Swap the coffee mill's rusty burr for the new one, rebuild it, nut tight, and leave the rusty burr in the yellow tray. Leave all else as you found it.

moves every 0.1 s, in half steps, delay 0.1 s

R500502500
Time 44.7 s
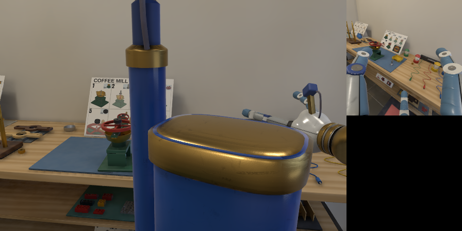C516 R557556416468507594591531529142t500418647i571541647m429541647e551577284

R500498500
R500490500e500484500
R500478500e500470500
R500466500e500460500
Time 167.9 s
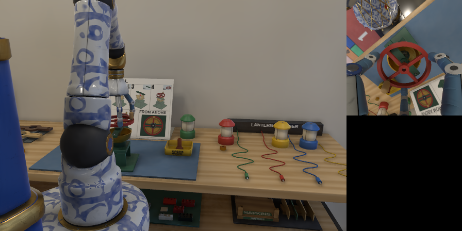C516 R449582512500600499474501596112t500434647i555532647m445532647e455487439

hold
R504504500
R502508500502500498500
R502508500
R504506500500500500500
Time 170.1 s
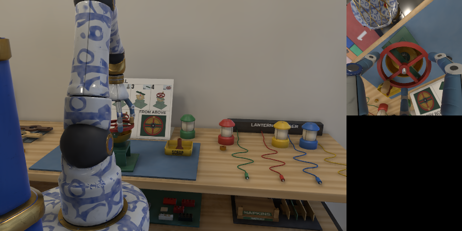C516 R449586512501600500474500596112t500434647i555532647m445532647e455487440

hold
Rt500509501i487493501m513493501
Rt500501500i500500501m501500500
Rt500499500i501500500m499500500
R502500500t500498500i501501500m499501500
R502494500t500498500i501501500m499501500
R504488500t500498500i502501500m498501500
R504484500t500495500i505503500m494503500
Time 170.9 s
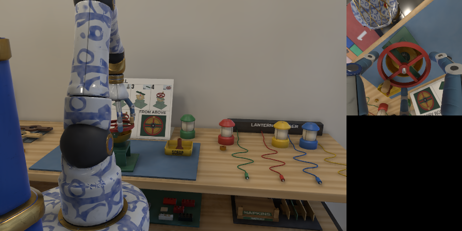C516 R449585512501600500474500596118t500432647i557534647m443533647e455487440

R504484500i505502500
R502492500
hold
Rt500501500
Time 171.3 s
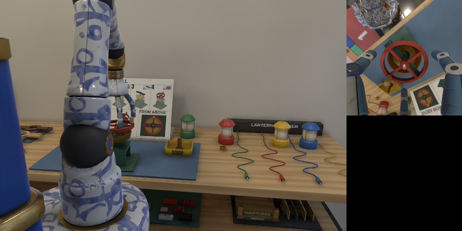C516 R449582512501600500474500596129t500427647i562536647m438536647e455486438

hold
R504500500t500504500i498499500m502499500
R504490502t500509500i494496500m506496500
R504478502t500511500i491494500m509495500
R500464506500496502500t500509500i491495500m509495500
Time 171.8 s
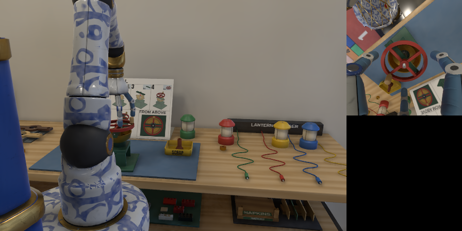C516 R449580512501600500474500596118t500434647i559534647m441534647e455486438

R493454515498490502500t500506500i490495500m509495500
R476460544498480500500t500504500i490495500m510494500
R458478569500470500500t500504500i490494500m510494500
R449500582500462500500t500506500i490494500m510494500
